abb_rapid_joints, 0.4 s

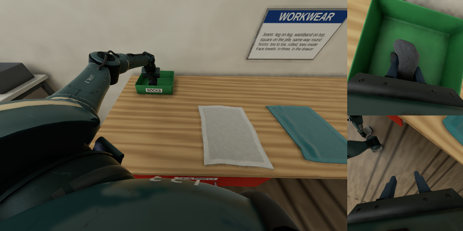R joints 103 77 -94 115 96 -96 -39, 384 -357 972, 1 0 -100, 98 -22 1, 48. L joints 91 47 -118 36 99 -50 26, 633 596 876, 38 29 -88, 56 -83 -3, 30. Torso joints 354. Base. Head 35 45. Camera 96 47 1284, 58 40 -71, 57 -82 0
T_ROB_R: MoveAbsJ [102.5,77.0,-94.2,115.4,95.6,-95.8,-38.9], vmax, fine, tool0;
T_ROB_R: g_MoveTo 48.2;
T_ROB_L: MoveAbsJ [91.3,47.0,-117.7,35.5,98.6,-49.5,25.8], vmax, fine, tool0;
T_ROB_L: g_MoveTo 29.9;
Set_torso [353.8];
Set_base [0.0,0.0,0.0];
Set_head [34.9,45.0];

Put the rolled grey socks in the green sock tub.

T_ROB_L: MoveAbsJ [86.3,40.1,-116.2,29.8,98.5,-48.1,28.4], vmax, fine, tool0;
T_ROB_L: g_MoveTo 29.5;
